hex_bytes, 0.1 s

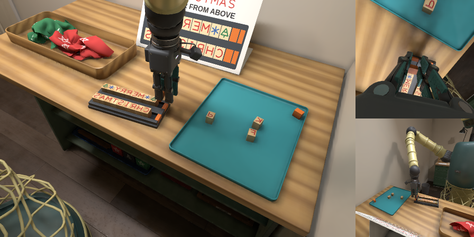R -25 447 521, 0 100 0, -36 0 -93, 22. Base. Camera 523, 1 73 69, 100 -1 0

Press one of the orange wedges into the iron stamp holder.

7FC803842800800800E32800800800
